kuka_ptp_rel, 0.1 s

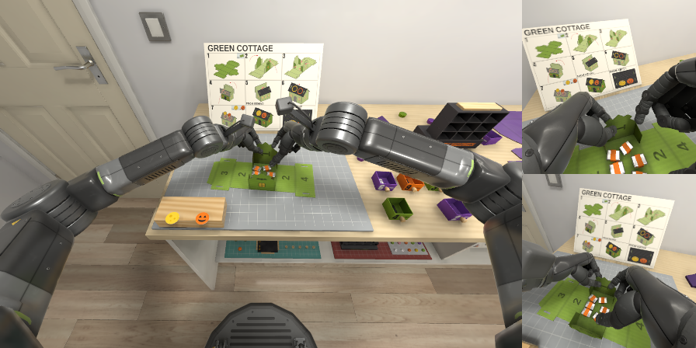R joints 79 39 -71 117 50 -71 92, 500 -36 124, 4 50 -86, 100 -9 0, 36, tips 14 14 126, 15 83 126, 5 47 87, -10 40 74, -21 38 62. L joints 69 32 -68 101 42 -54 76, 569 4 77, 9 -54 -84, -99 4 -13, 0, tips 16 -40 124, 17 -51 126, 7 -45 63, -10 -43 56, -22 -41 51. Torso joints 256. Base. Head 0 45. Camera 109 0 492, 65 0 -76, 0 -100 0

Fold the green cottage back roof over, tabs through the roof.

R: GRIP(96.0)
R: SET_thumb({thumb_x -0.6, thumb_y -5.8, thumb_z -4.7})
R: SET_index({index_x 0.6, index_y 1.5, index_z -1.0})
R: SET_middle({middle_x 0.2, middle_y 18.4, middle_z -5.2})
R: SET_ring({ring_x -0.4, ring_y 37.9, ring_z -5.3})
R: SET_little({little_x -4.3, little_y 41.6, little_z 1.9})
L: SET_thumb({thumb_x -1.5, thumb_y 1.6, thumb_z 0.1})
